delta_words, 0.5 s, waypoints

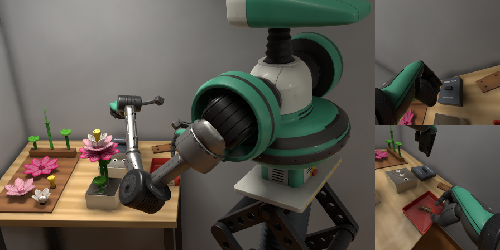R -54 720 1147, -35 94 -4, -35 -9 93, 13, tips 15 27 125, 15 66 126, 6 43 74, -10 40 66, -22 39 60. L -225 650 1271, -11 94 32, 31 34 -89, 0, tips 21 -45 80, 18 -48 124, 6 -44 74, -10 -40 66, -22 -38 60. Base. Camera 800, -1 46 89, 100 2 0

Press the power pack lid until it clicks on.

R right 0 close 1t500500500i500499500m500500500r500500500l500500499 L right 1 down 72 away 38 tipnear 1 ccw 10 tipleft 2t500500500i500500500m500500501r500500500l500500500 B500500500
